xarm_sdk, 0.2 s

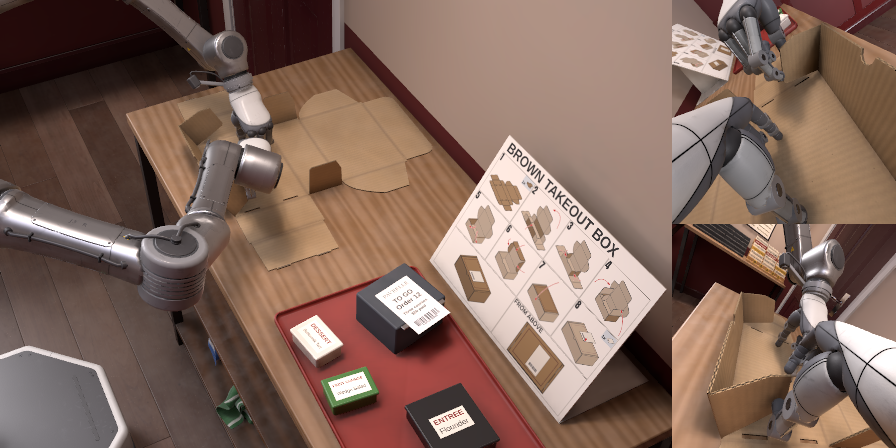R 638 -101 59, 5 29 -96, 36 89 29, 22, tips 15 24 122, 17 77 123, 7 47 80, -11 43 71. L 693 16 17, 1 -1 -100, -12 99 -1, 62, tips 10 3 134, 16 -103 136, 7 -47 74, -11 -45 66. Base. Camera 163 -1462 1333, 32 64 -70, 89 -45 -1
right.set_servo_cartesian([638.1, -100.5, 59.0, 163.3, -3.4, 159.2])
right.set_gripper_position(177)
right.move_thumb(15.3, 24.2, 122.4)
right.move_index(17.0, 76.9, 123.5)
right.move_middle(6.9, 46.9, 80.0)
right.move_ring(-10.9, 42.9, 71.0)
left.set_servo_cartesian([693.1, 15.6, 16.9, -179.5, 0.4, -173.3])
left.set_gripper_position(505)
left.move_thumb(9.9, 2.9, 133.7)
left.move_index(15.7, -102.6, 135.8)
left.move_middle(7.1, -47.3, 73.6)
left.move_ring(-10.8, -44.6, 65.8)
base.move(0.0, 0.0, 0.0)

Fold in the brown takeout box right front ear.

right.set_servo_cartesian([621.6, -68.6, 48.2, 163.2, -8.5, 171.2])
right.set_gripper_position(167)
right.move_thumb(15.2, 25.5, 122.2)
right.move_index(17.0, 77.1, 123.5)
right.move_middle(6.9, 46.9, 80.1)
right.move_ring(-11.0, 42.9, 71.1)
left.set_servo_cartesian([692.4, 17.7, -5.4, -179.9, 0.0, -173.6])
left.set_gripper_position(381)
left.move_thumb(9.9, -4.1, 134.7)
left.move_index(15.7, -97.6, 136.8)
left.move_middle(7.1, -47.3, 75.7)
left.move_ring(-10.8, -44.0, 66.7)
